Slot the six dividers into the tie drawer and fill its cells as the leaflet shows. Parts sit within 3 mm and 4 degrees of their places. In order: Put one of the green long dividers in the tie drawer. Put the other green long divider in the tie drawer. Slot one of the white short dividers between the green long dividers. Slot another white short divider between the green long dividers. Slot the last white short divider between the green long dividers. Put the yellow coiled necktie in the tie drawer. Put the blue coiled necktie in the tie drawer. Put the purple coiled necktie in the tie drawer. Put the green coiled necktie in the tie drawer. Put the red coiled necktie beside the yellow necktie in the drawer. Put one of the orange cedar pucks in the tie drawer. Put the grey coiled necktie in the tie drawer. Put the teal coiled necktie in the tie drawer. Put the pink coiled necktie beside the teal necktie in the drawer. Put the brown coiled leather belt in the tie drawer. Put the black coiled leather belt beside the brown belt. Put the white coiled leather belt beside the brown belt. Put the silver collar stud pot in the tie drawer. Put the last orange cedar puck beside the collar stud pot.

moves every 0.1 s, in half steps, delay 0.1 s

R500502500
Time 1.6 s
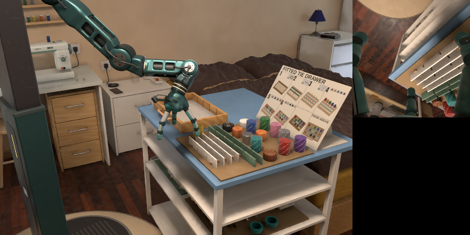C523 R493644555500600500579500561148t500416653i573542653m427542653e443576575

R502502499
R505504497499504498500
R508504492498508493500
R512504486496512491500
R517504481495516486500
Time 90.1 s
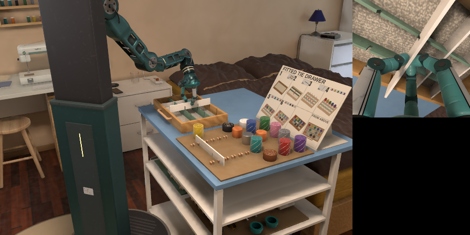C523 R512660674501600500460501592000t500488652i506503650m495503651e460596642

R500502502500498502500
R500504502
R500506502
R502508500
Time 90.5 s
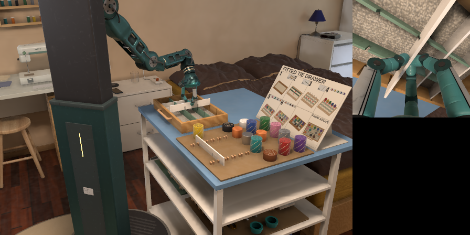C523 R512660674500600499460500592000t500488652i506503650m495503651e460595643

hold
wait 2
R501504502
R501510502
R502514500498500501500
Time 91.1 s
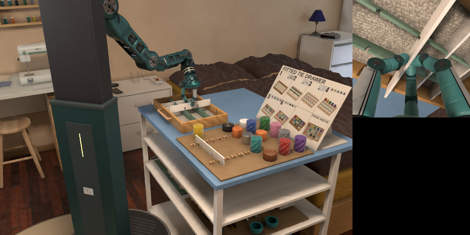C523 R513660674500600499460500592000t500488652i506503650m495503651e461595643

R500514500
R501514502
R501514502
R500512500
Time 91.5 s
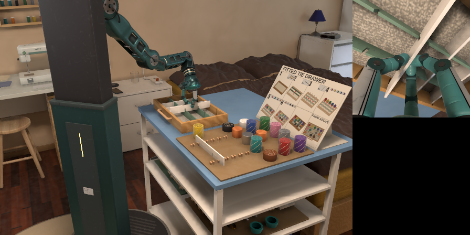C523 R513663674499600498460501592000t500488652i506503650m495503651e462594644

R500514500
R500516500
R502514500
R502514500
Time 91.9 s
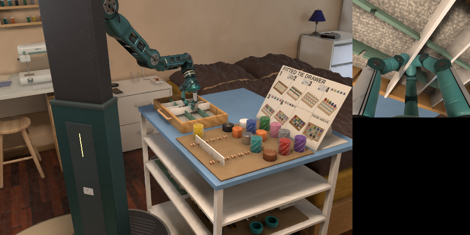C523 R513665674499600498460501591000t500488652i506503650m495503651e462593645

R502512500
R500514500
R500514502
R501514502
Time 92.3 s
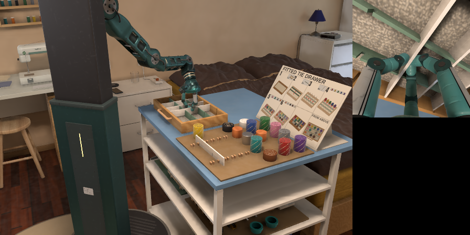C523 R513668674499600498460501592000t500488652i506503650m495503651e462593645

R501514502
hold
hold
Rt500524486i477487481m525486479
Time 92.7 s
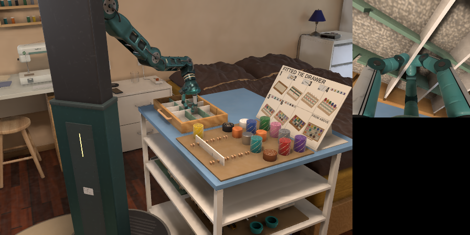C523 R513669674499600499460501592000t500488652i506503650m495503651e463592646

Rt500508496i491495495m509495494
Rt500499500i501500500m499500500
Rt500499500
Rt500499500i501501500m499501500
Rt500499499i502501499m499501499
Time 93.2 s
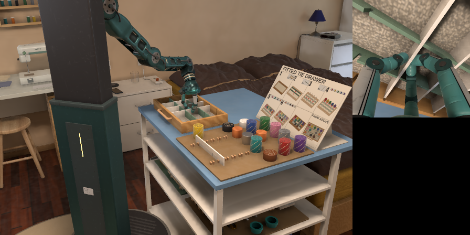C523 R513669674499600498460501591005t500485653i507504650m493504652e463592646

Rt500498499m498501499
hold
R502498500
R503476503502500499500t500501500
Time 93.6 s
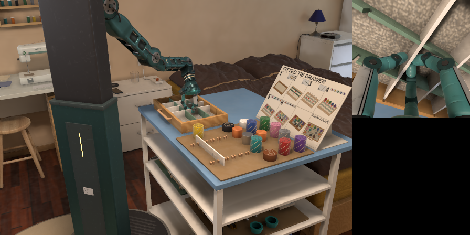C523 R512670674499600498460501591009t500483652i509505649m491505651e463592646

R509452504503504497500
R528446505508526494500i502501502m497502501
R545454501514548491500i503502502
R561470496517564490500i504502502m497502501
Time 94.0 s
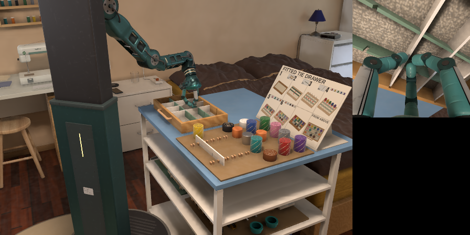C523 R517660675503600503472498596010t500484652i510506650m489506651e465592644

R569486488517572490500m498501501
R564496474516576492500i502501501m498501501
R555502460518576494500
R545504449517576496500
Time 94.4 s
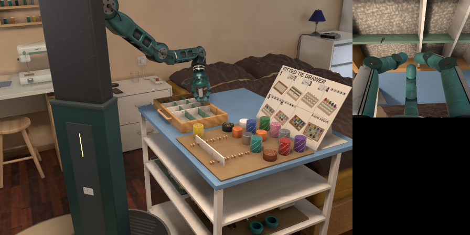C523 R529657672513599510518487598014t500484652i513507652m487507652e474586643

R539504441517578498500
R534504434514578501500
R532506427514576503500
R532504426513576505500
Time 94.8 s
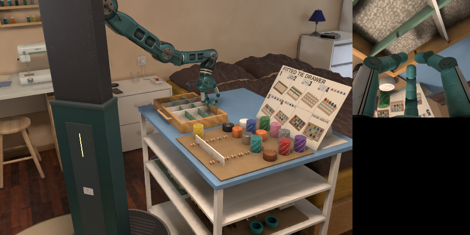C523 R538657660521597512568476570015t500484652i513508652m487508652e481584634

R531504423513578505500
R531500421513578505500
R530502419511576505500
R528500418511576505500
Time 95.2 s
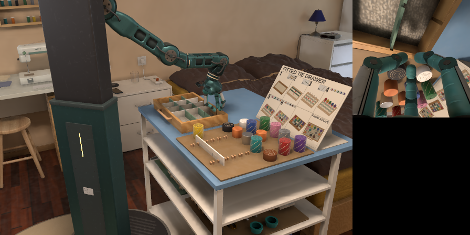C523 R544657643524597508595475519015t500484652i513508652m487508652e486584622

R524500417513576505500
R514500415513576507500
R503498412510578511500
R494498414510578511500
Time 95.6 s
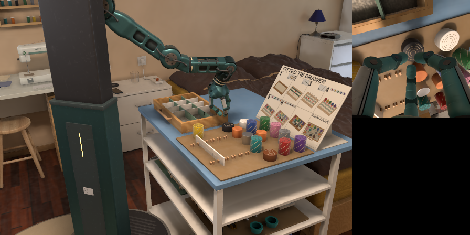C523 R549656623522598503587481455015t500484652i513508652m486508652e487586606

R485498416510576509500
R476498420510576511500
R465498424507578512500
R449498432507578512500
